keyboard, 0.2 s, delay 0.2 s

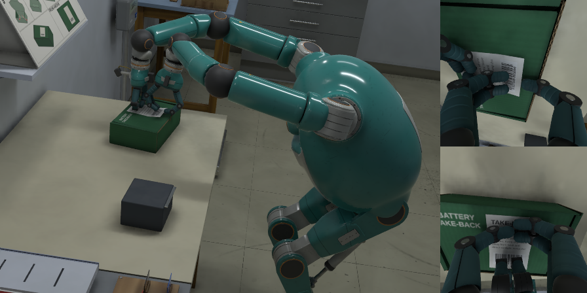R -176 903 1930, -2 100 0, 12 1 99, 0, tips 0 -8 126, 12 8 127, -12 7 127. L -99 894 1905, -20 98 -9, 95 17 -25, 18, tips 0 20 129, 12 -15 131, -12 -14 130. Base. Camera 972, 5 46 88, 99 -11 0

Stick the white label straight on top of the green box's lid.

L> d3 s1 l1 x4 thumb 0 -1 0
